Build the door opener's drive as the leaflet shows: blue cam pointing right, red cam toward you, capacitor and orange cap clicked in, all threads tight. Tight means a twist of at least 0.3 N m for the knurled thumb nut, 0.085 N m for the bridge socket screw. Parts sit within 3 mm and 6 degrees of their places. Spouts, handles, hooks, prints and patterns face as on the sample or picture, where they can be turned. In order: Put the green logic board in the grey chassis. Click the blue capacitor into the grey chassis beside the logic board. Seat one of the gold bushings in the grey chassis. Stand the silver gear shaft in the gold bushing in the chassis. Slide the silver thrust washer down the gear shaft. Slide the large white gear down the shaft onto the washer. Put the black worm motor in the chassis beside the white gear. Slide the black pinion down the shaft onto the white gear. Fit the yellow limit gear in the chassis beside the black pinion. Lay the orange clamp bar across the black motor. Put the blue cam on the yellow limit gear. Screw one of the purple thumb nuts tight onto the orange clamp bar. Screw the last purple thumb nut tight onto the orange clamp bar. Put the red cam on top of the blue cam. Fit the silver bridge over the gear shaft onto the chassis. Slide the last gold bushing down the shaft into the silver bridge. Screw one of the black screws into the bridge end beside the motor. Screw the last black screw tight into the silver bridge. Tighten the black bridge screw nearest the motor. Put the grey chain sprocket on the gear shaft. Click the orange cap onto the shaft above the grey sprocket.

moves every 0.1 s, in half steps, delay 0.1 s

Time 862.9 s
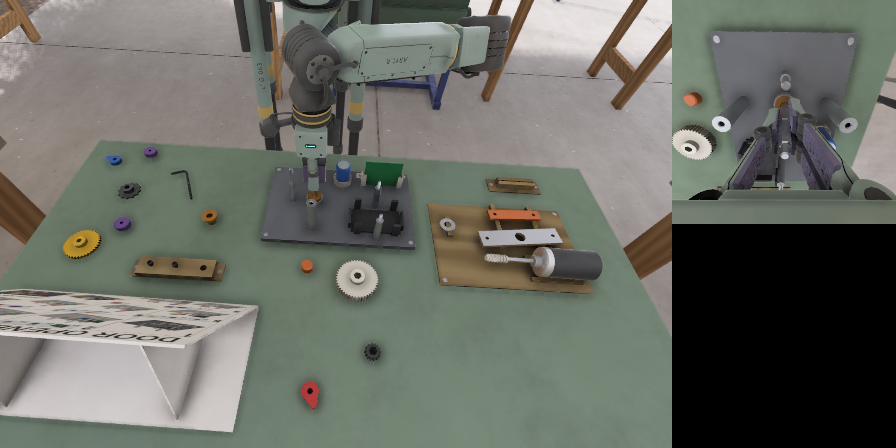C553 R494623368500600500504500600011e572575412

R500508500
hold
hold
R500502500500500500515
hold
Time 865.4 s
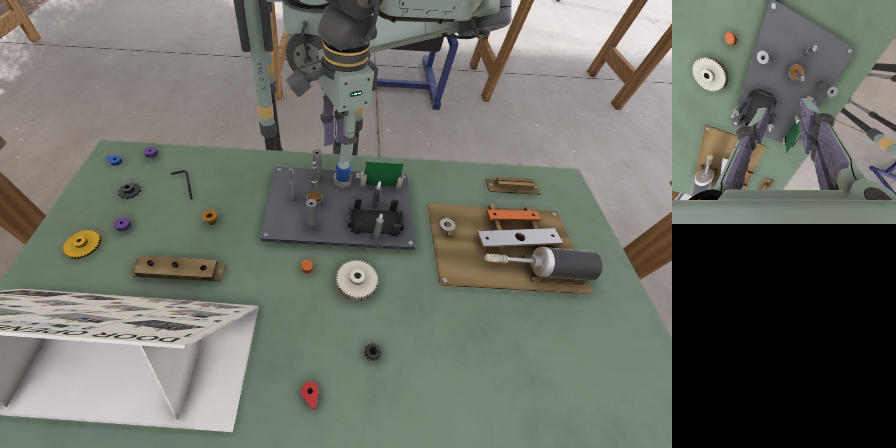C553 R510598365500600500459500591045e571561423

R612552479499456497500
R612554479499456497500
R612554479501458498500
R616554480500458500500
R612554479498458499500
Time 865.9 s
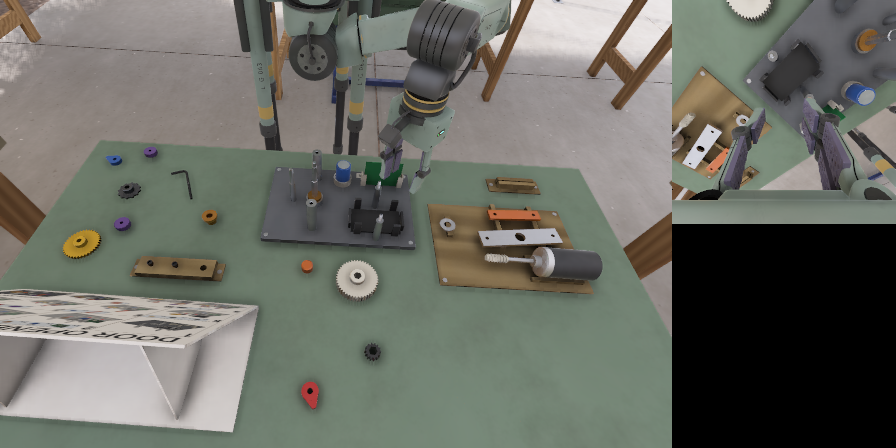C553 R541612358499600501426499567048e578571438

R612558481499458497500
R597560484499462497500
R580560485499466497500
R549554490499476497500
R519542495501488498500
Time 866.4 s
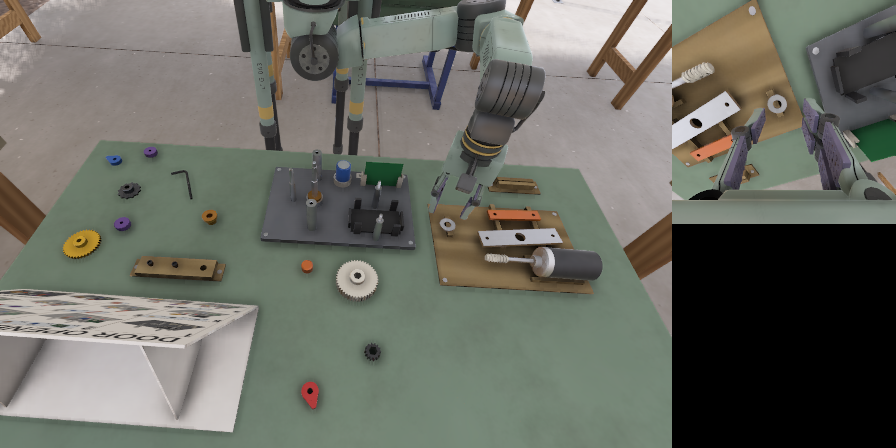C553 R563625354500600500409500541048e580577442

R503526497
R501510498498498499500
R500500500498500499500
hold
R498502499
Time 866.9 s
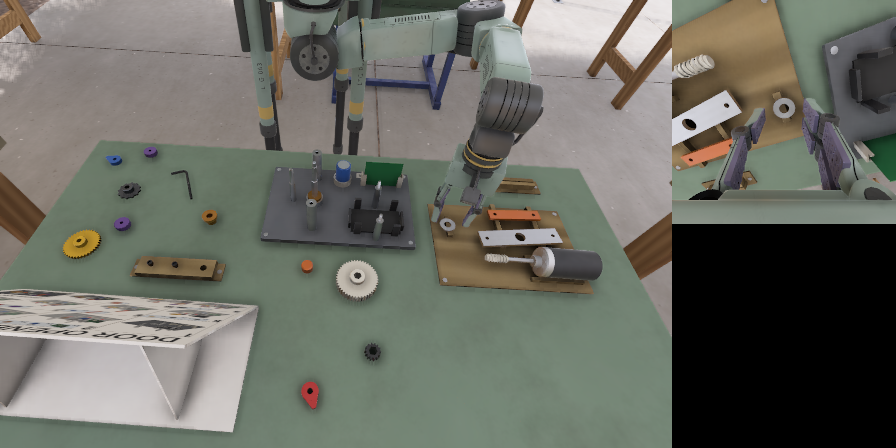C553 R565630354500600500408500538048e581580442

R498514499
R500526500
R500530500
R500526500
hold
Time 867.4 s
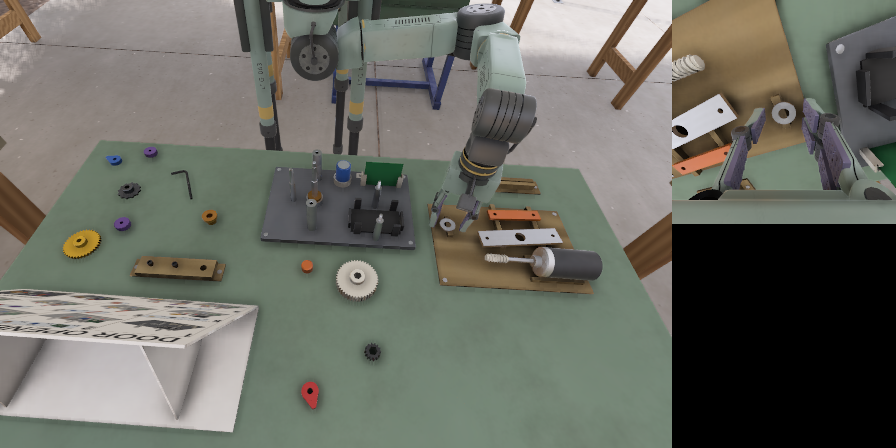C553 R564635354500600500408500538048e581582442

hold
R500500500
R500500500500500500473
hold
hold
hold
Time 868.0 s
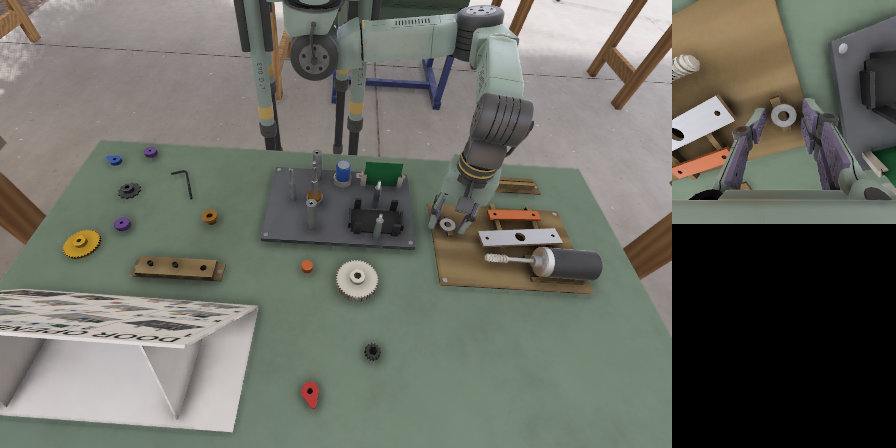C553 R564636354500600500408500538043e581582442

hold
hold
hold
hold
hold
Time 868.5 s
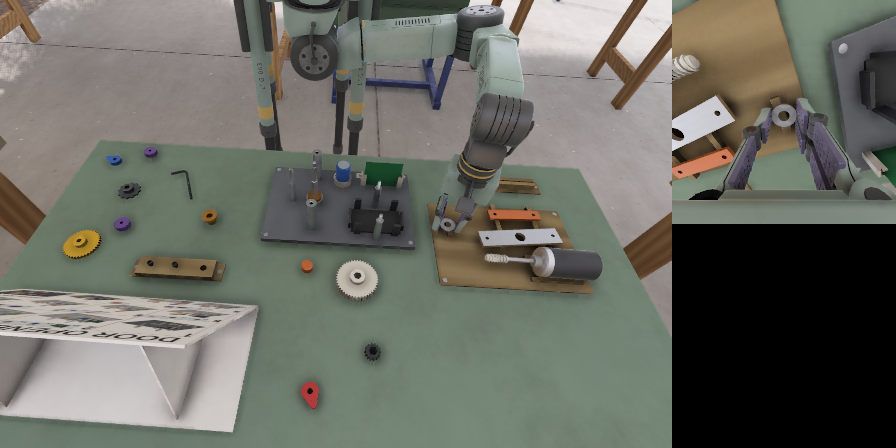C553 R564636354500600500408500538030e581582442

hold
R497478501500504500500
R490452503500508500500
R465428507500512500500
R433418511500518500500
R404422517500522500500
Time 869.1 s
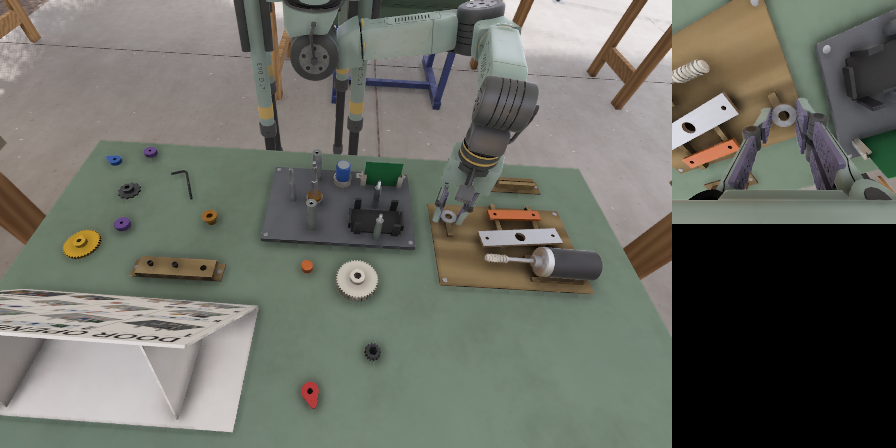C553 R560625355500600500410500544030e580576442

R390436522502522501500
R378444524501522503500
R376448523501522503500
R374448522501524503500
R379448522501524503500
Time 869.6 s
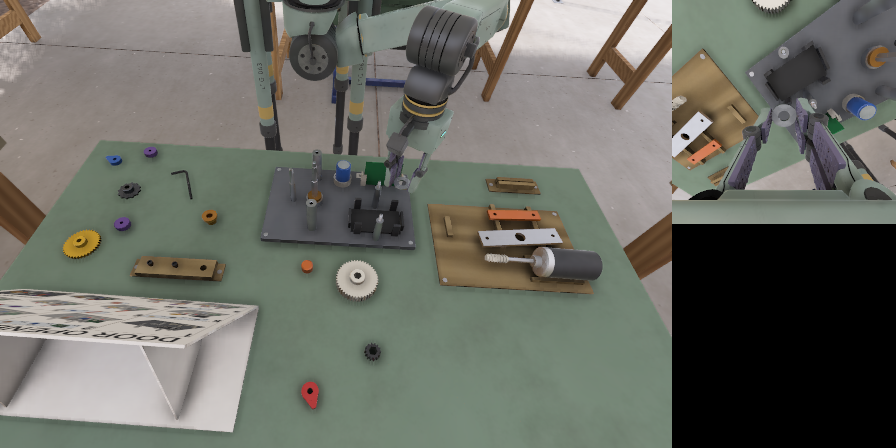C553 R530609361501600499421501561030e576566435

R376448523501524503500
R379456522502522501500
R385480522502522501500
R402508518501520503500
R439532512501514503500
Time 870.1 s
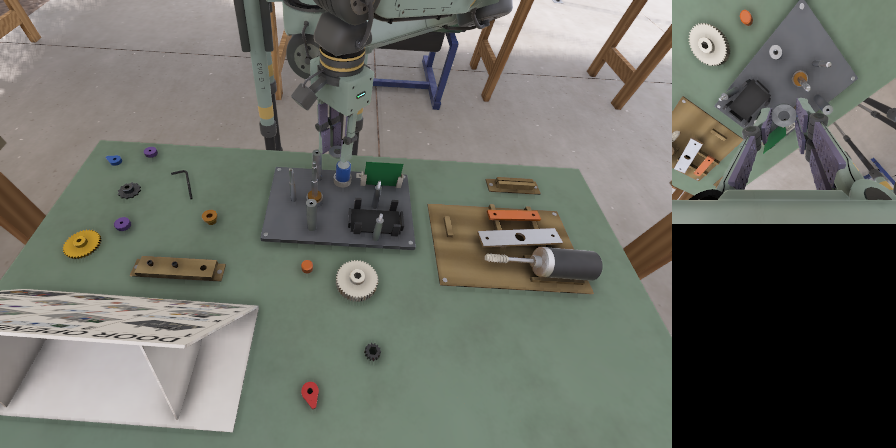C553 R500600367501600500435500576030e568556421

R477538504499506502500
R496528500499502502500
hold
hold
hold
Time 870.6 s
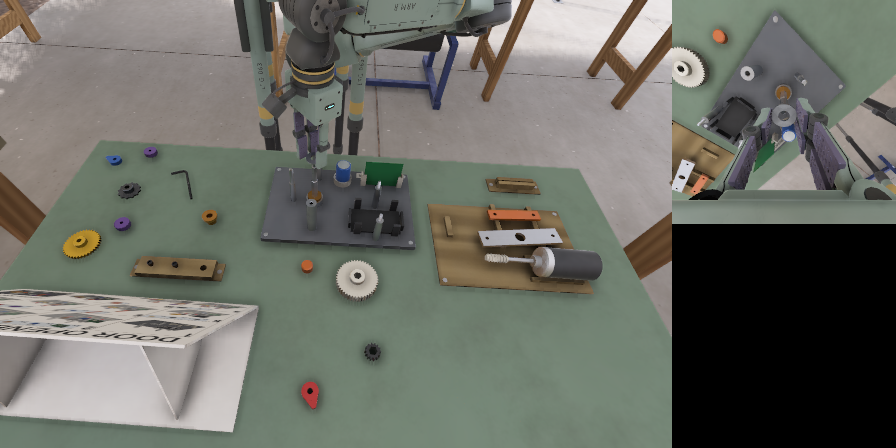C553 R495606368500600500439500579030e568558419

R499514497
R500530496503500499500
R500544496
R498548499
R499546502
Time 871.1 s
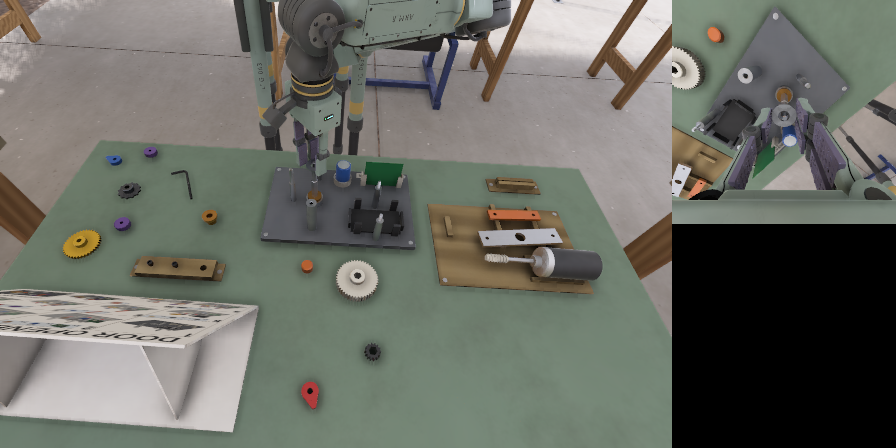C553 R495611368500600502439499579030e569560418

R500538500
R500522500
R500508500
hold
hold
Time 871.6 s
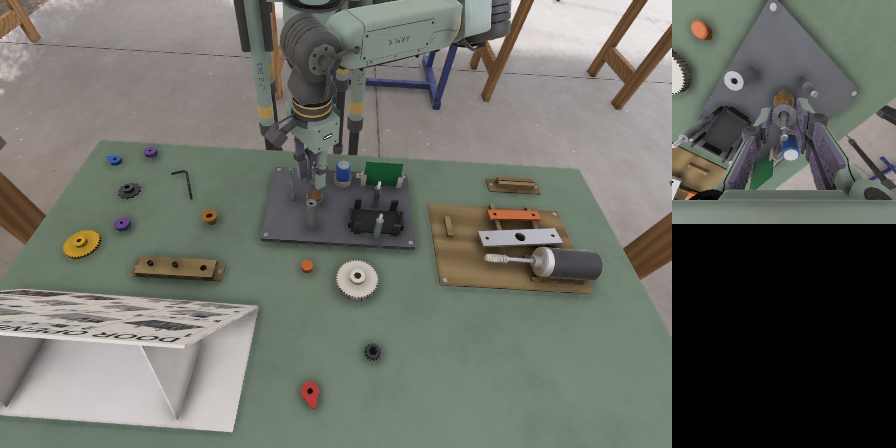C553 R494619368500600501439499579030e570563417

hold
R499500502498500499500
R499504502
R500508500
R500510500
R500510500
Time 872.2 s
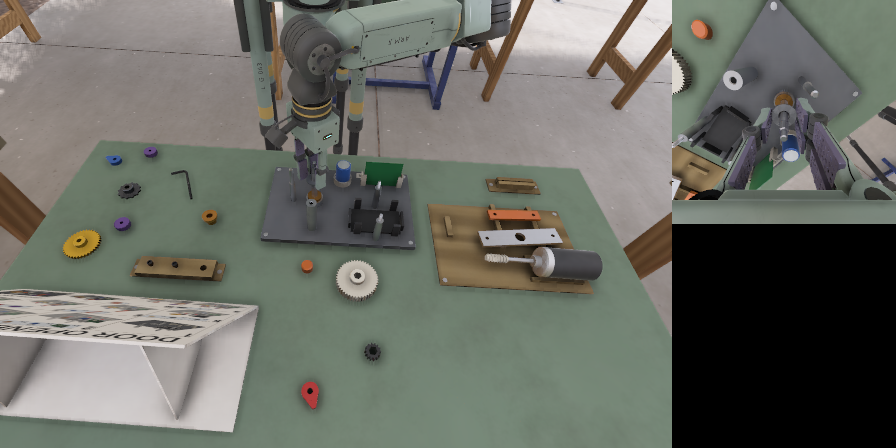C553 R494620368500600500439500579030e570563417

R500512500
R500512500
R500512500
R500510500
R500510500
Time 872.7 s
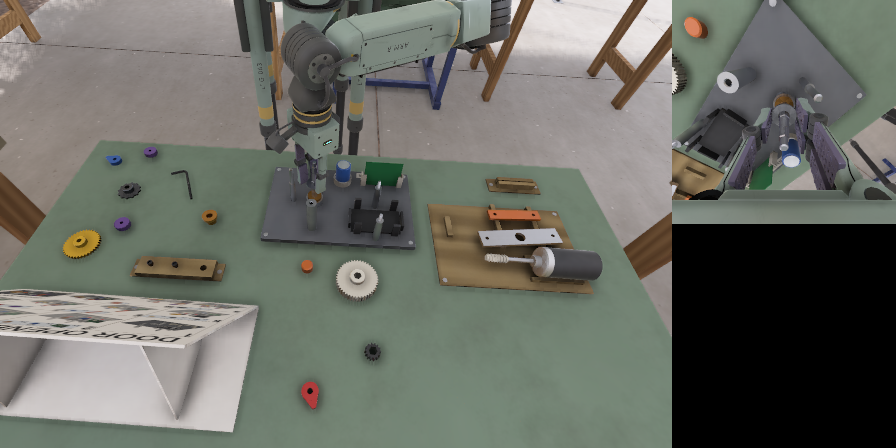C553 R494623368500600500439500579030e570564417

R500512500
R500512500
R500512500
R500510500
R500512500
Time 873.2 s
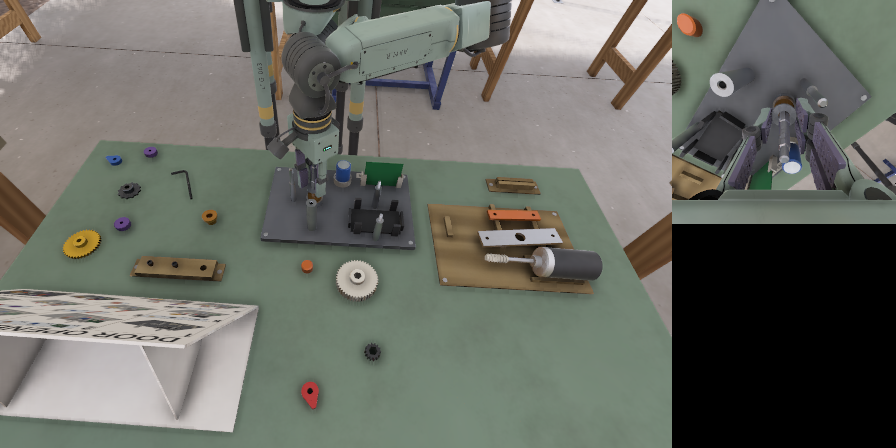C553 R494626368500600500439500579030e570565416

R500512500
R499512502
R500510500
R500510500
R500510500
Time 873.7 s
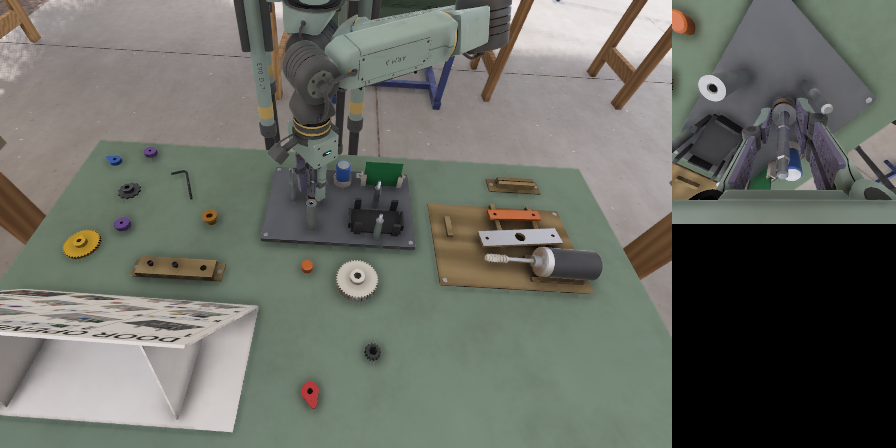C553 R494628368500600500439500579030e571566416

R500512500
R500510500
hold
hold
R500500500500500500511
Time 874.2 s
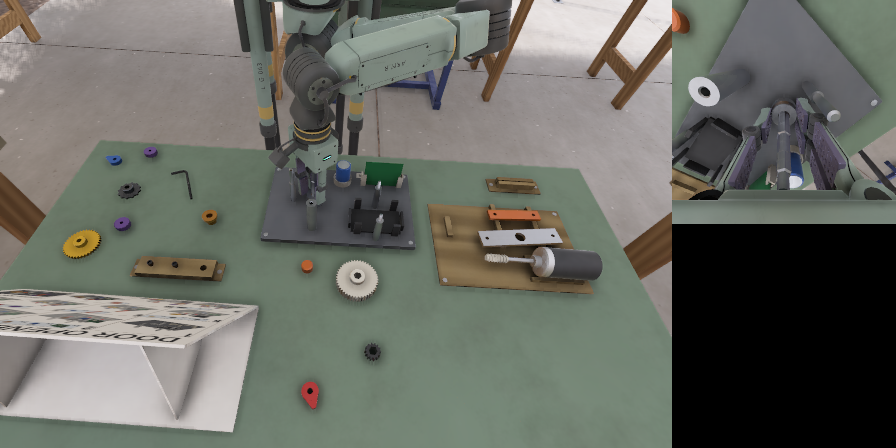C553 R494631368500600500439500579030e571567416

hold
hold
hold
hold
hold
R500480500
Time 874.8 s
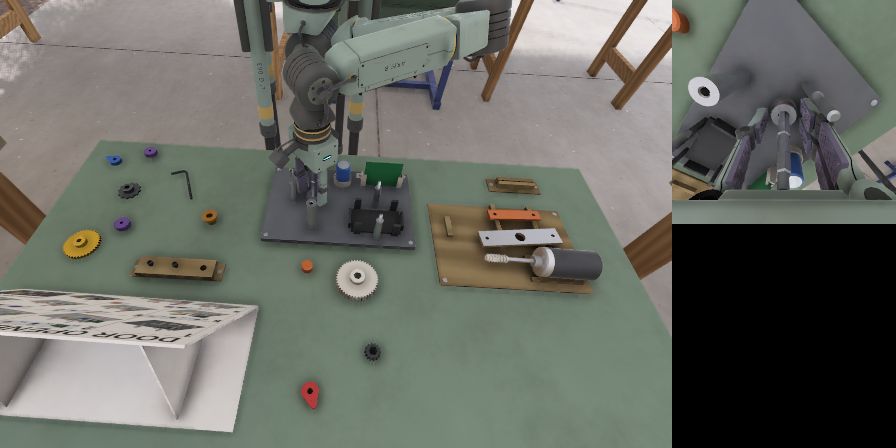C553 R494631368500600500439500579041e571567416

R500456500500498500500
R500428500500496500500
R501408498500494500500
R504396491500494500500
R512396477500494500504
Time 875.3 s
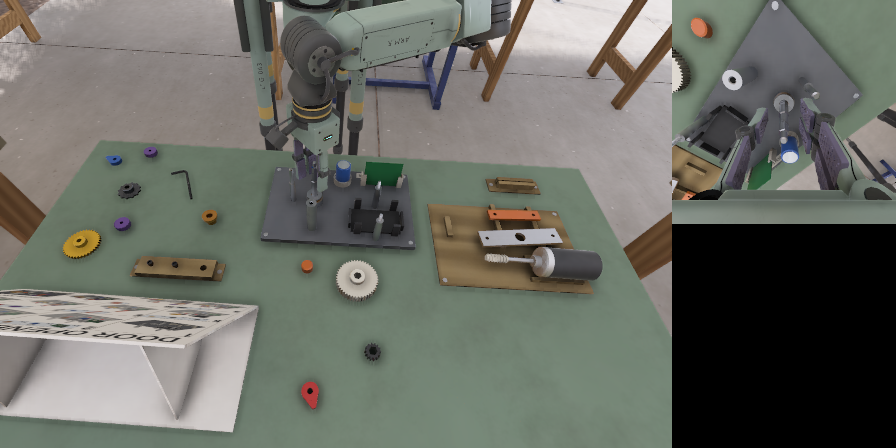C553 R495615368500600500437500577041e569560418

R526422446500494500500
R538456416500492500500
R549492397500492500500
R552518389500492500500
R554532388500494500500
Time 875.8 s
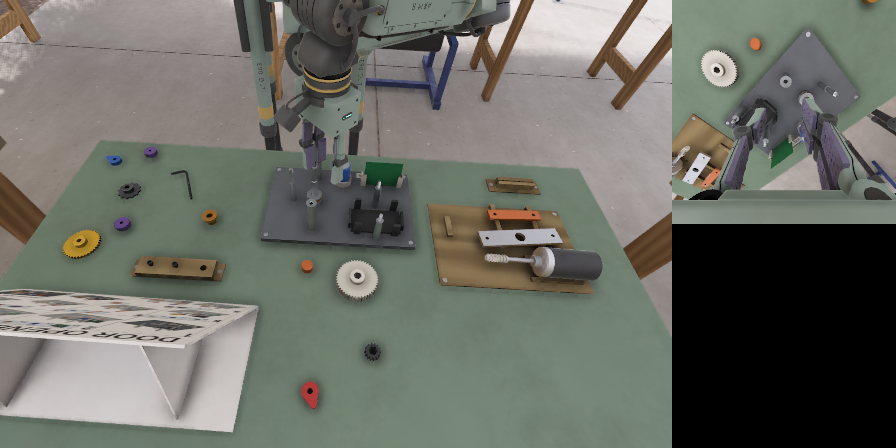C553 R501601353500600500432500574045e566557414

R553538392498494499500
R547550400499492497500
R541564415499492497500
R530578437498494499500
R520582461496496498500
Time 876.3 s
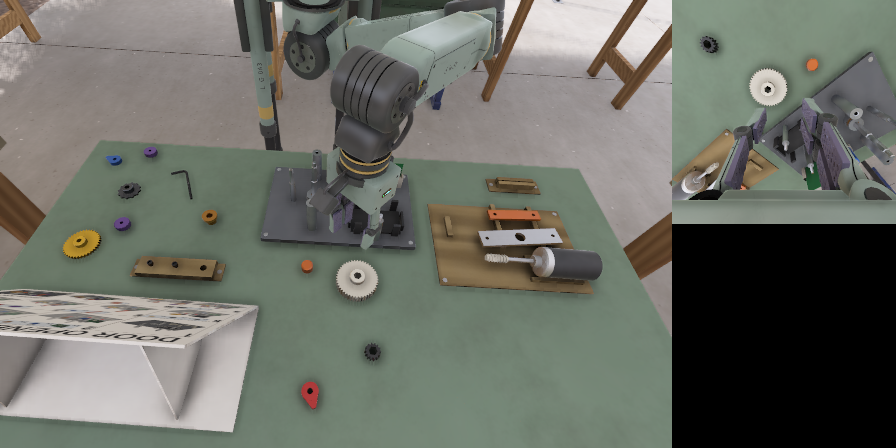C553 R514614325500600501427499569045e562566400

R508570480496496498500
R503550493
R501528498
R501512503500500500500
hold
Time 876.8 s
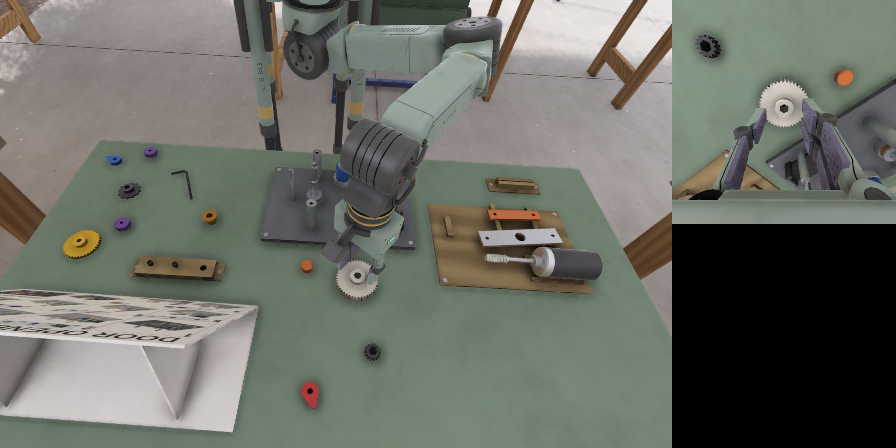C553 R516627321500600500426500567045e563571398

R500500500
R498502499
R498514499500502500500
R500528500500504500500
R501532498500504500500
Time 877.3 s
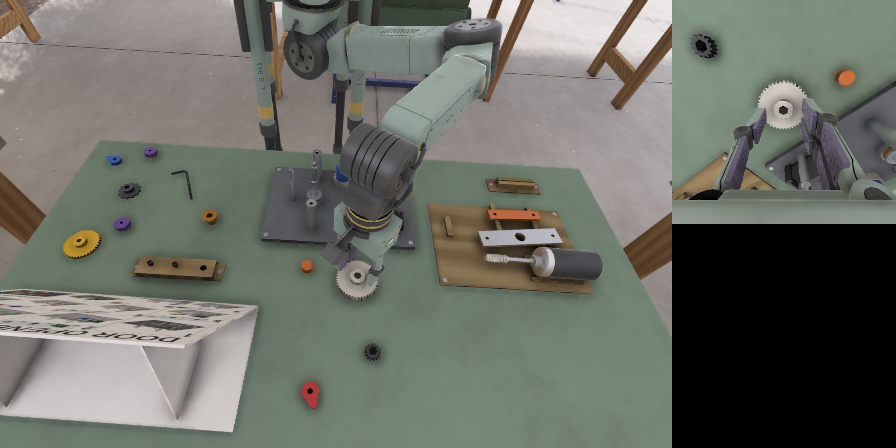C553 R515630321500600500427500568045e563573398

R500524500
R500514500
hold
hold
R500498500500500500469
hold
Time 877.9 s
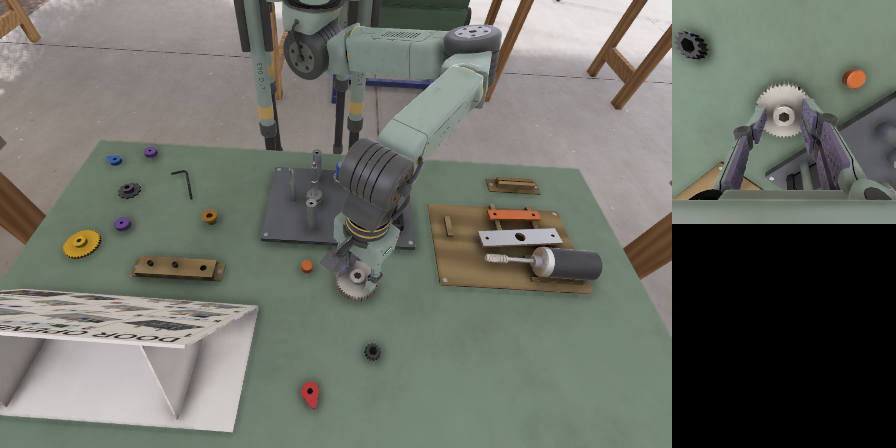C553 R516633321500600500427500569045e563574398

hold
hold
hold
hold
hold
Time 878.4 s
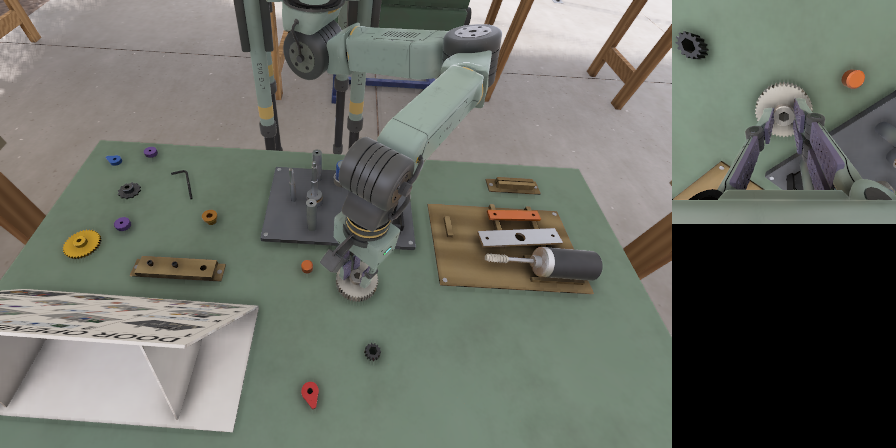C553 R516633321500600500427500569025e563574398

hold
hold
hold
R499478502500502500500
R497454507500504500500
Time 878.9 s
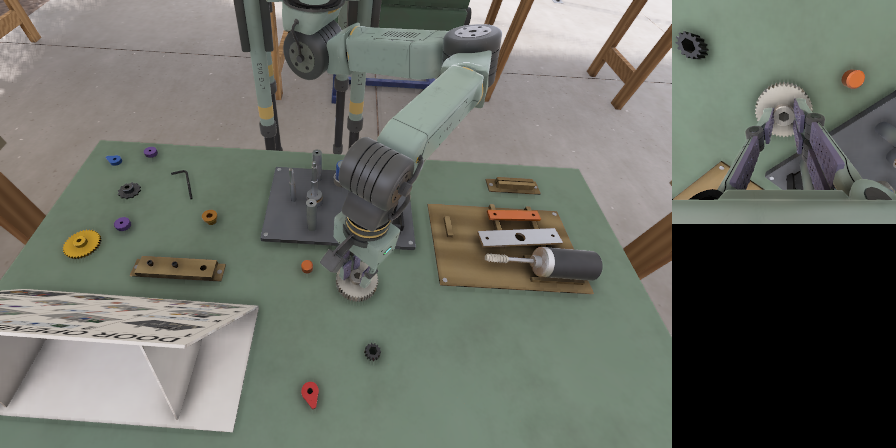C553 R516632321500600500428500569024e563574398

R487426527500508500500
R477412551500512500500
R466412573500516500500
R459416589502516501500
R453424600502516501500
